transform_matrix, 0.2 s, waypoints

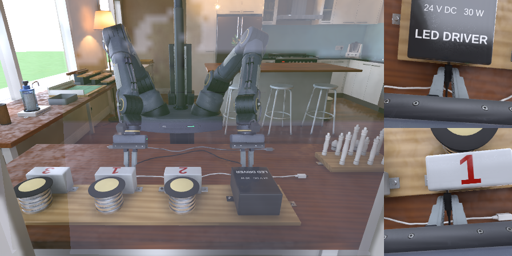R 602 -150 61, 38 -1 -92, -1 -100 1, 12. L 606 256 62, 37 0 -93, -1 -100 0, 12. Base. Camera 1312 65 482, -94 0 -35, 0 100 -1
right matrix: 0.924 -0.011 0.381 0.602 -0.008 -1.000 -0.010 -0.150 0.381 0.006 -0.924 0.061; gripper: 0.012
left matrix: 0.929 -0.006 0.371 0.606 -0.007 -1.000 0.001 0.256 0.371 -0.004 -0.929 0.062; gripper: 0.012
base: 0.000 0.000 0.000

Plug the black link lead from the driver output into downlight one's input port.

right matrix: 0.921 -0.010 0.389 0.612 -0.007 -1.000 -0.008 -0.149 0.389 0.004 -0.921 0.061; gripper: 0.000
left matrix: 0.923 -0.008 0.385 0.619 -0.008 -1.000 -0.002 0.256 0.385 -0.001 -0.923 0.061; gripper: 0.000
